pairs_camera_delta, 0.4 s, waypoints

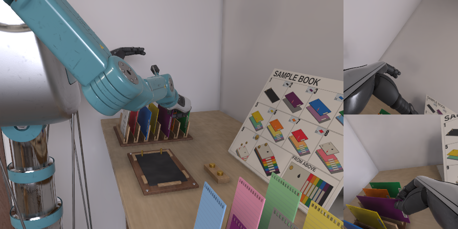R 0 -8 1113, -34 36 87, 94 13 31, 0, tips 15 42 124, 21 52 125, 3 53 125. L -154 -219 1226, 75 22 -62, -63 51 -59, 96, tips 15 12 123, 21 -106 124, 4 -106 125. Base. Camera 384, -1 -97 -25

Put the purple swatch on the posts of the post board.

R: position x=+46 y=+14 z=-147 rotation rx=+0.6 ry=-0.1 rz=+0.0 thumb thumb_x=+5 thumb_y=+35 thumb_z=-20 index index_x=-3 index_y=-24 index_z=-13 middle middle_x=+2 middle_y=-12 middle_z=-6 | L: position x=+0 y=+0 z=+0 | base forward=+0 left=+0 turn_left=+0.0
